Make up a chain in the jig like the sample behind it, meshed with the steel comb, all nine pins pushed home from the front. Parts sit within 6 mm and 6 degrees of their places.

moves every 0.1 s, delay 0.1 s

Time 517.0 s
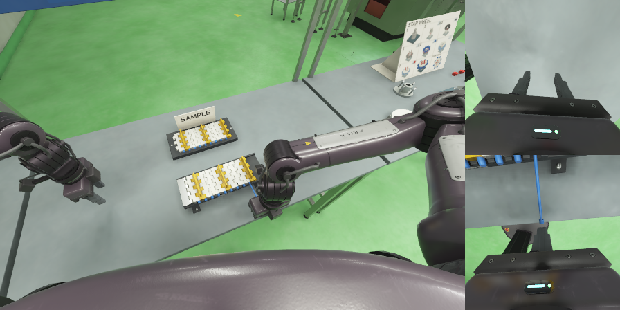C555 R526654297500600500593499537000e593557305 L394641308500600500460500592050e370545244

R493500517
R492499521
R491498526
R490499527
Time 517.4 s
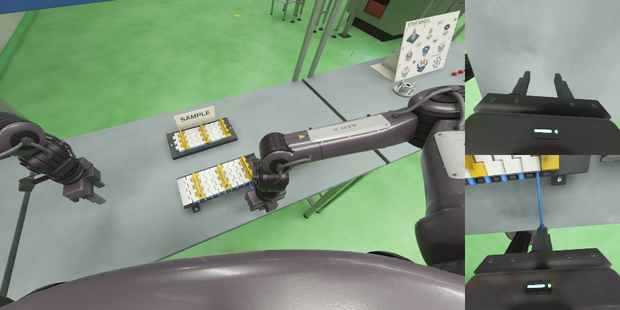C555 R524655303501600499593499538000e590555307 L394640308500600500460500592050e370545244

R489499528
R489499528
R490499528
R491498527
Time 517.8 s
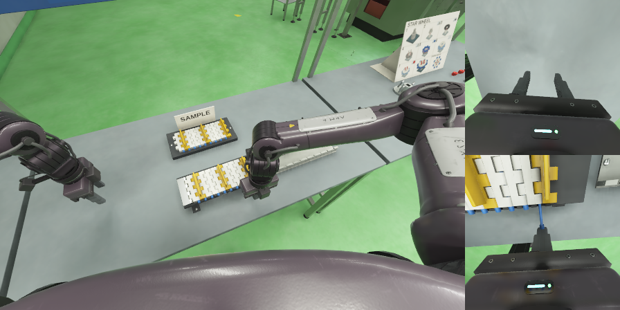C555 R520655313501600499593499538000e586555309 L394640308500600500460500592050e370545244

R491498525
R493498519
R496499513
hold
